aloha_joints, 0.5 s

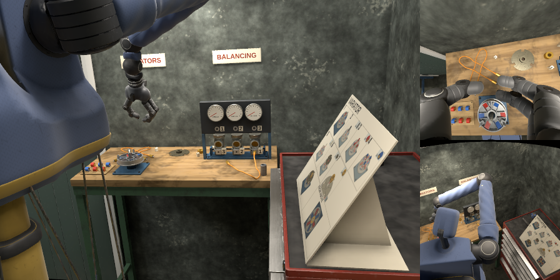R joints 104 8 -116 107 -53 -14 -90, 721 177 194, 32 21 -93, 16 -97 -16, 23, tips 0 -23 159, 15 22 160, -15 22 160. Torso joints 861. Base. Camera -548 -873 579, 83 47 -30, 47 -88 -7
[1.808, 0.133, -2.028, 1.872, -0.933, -0.251, -1.574, 0.15, 0.000, -0.023, 0.159, 0.015, 0.022, 0.160, -0.015, 0.022, 0.160, 0.861, 0.000, 0.000, 0.000]

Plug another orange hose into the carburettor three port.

[1.811, 0.101, -2.033, 1.842, -0.916, -0.244, -1.676, 0.15, 0.000, -0.024, 0.158, 0.015, 0.023, 0.161, -0.015, 0.022, 0.160, 0.861, 0.000, 0.000, 0.000]
